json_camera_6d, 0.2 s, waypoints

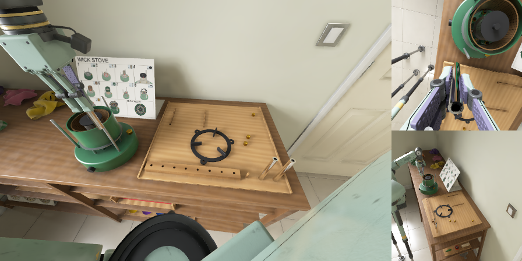R -282 -70 342, 1 69 72, -10 -72 69, 14. Base. Head -28 46. Camera 507, 0 -69 -72
{"arm": {"position": [-0.282, -0.070, 0.342], "rotation": [-0.995, 0.079, -0.058, -0.098, -0.717, 0.690], "gripper": 0.014}, "base": [0.000, 0.000, 0.000], "head": [-0.488, 0.804]}

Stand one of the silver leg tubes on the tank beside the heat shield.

{"arm": {"position": [-0.344, -0.081, 0.348], "rotation": [-0.993, 0.086, -0.075, -0.114, -0.726, 0.679], "gripper": 0.008}, "base": [0.000, 0.000, 0.000], "head": [-0.488, 0.803]}
